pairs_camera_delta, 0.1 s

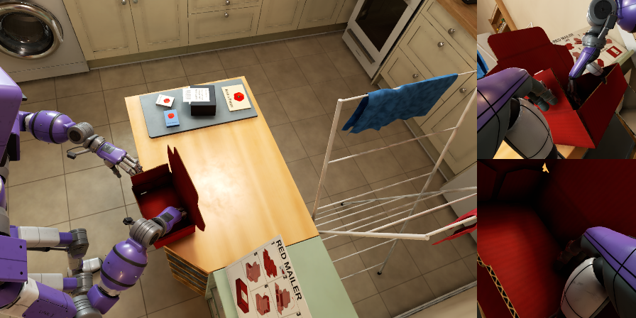R -254 239 1192, -10 50 86, 56 -69 46, 73, tips 15 1 124, 21 88 126, 4 91 125, -12 91 122. L -415 62 1206, 37 74 56, -83 -1 55, 89, tips 15 5 125, 21 -99 125, 4 -99 126, -12 -99 122. Base. Camera 1986, 11 -50 -86

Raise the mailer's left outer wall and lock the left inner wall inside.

R: position x=-2 y=+8 z=+9 rotation rx=+0.0 ry=-0.1 rz=-0.1 grip=-2 thumb thumb_x=+0 thumb_y=+4 thumb_z=+1 index index_x=+0 index_y=+1 index_z=+0 middle middle_x=+0 middle_y=+0 middle_z=+0 ring ring_x=+0 ring_y=+0 ring_z=+0 | L: position x=+3 y=+0 z=+1 rotation rx=+0.0 ry=-0.1 rz=+0.0 thumb thumb_x=+0 thumb_y=+0 thumb_z=+0 index index_x=+0 index_y=-1 index_z=+0 ring ring_x=+0 ring_y=+0 ring_z=+0
